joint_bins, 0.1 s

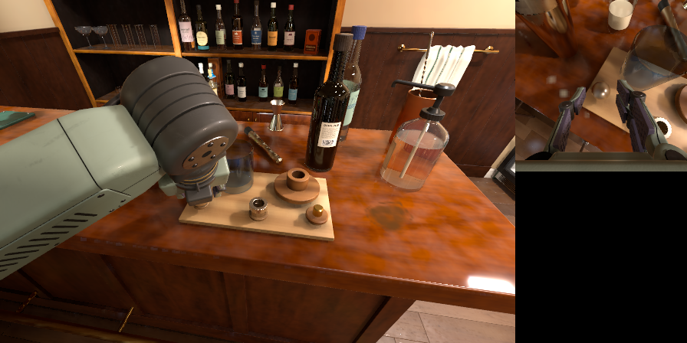R joints -104 105 40 139 77 96 -70, 533 163 69, 54 28 -80, 46 -89 0, 51. Torso joints 597. Base. Head 8 37. Camera 242 12 340, 79 11 -60, 14 -99 0

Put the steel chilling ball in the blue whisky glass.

128 127 131 130 131 126 127 109 128 128 128 128 128 128
